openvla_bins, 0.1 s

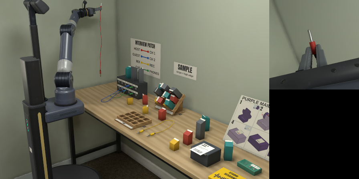R -298 -693 2578, 81 -33 48, 57 25 -78, 13. Base. Camera 884, -1 -95 -31

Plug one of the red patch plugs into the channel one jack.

124 136 137 129 126 126 0 128 128 128
